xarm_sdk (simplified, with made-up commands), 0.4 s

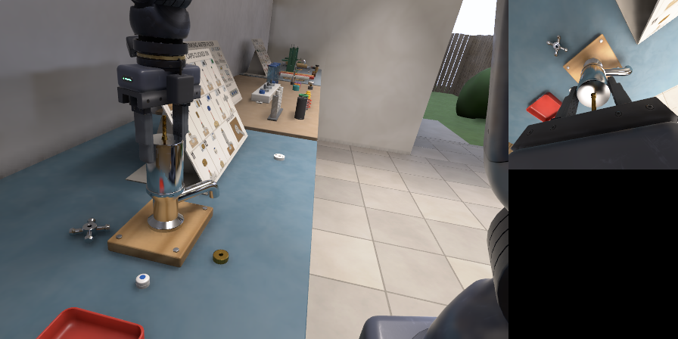R 446 -272 1015, -1 0 -100, -57 -82 1, 55. Camera 353 172 1194, -10 -90 -42, -99 6 11
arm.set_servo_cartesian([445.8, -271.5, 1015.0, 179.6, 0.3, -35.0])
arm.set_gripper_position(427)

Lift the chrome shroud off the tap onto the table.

arm.set_servo_cartesian([445.8, -271.1, 1044.1, 179.6, 0.2, -35.0])
arm.set_gripper_position(351)
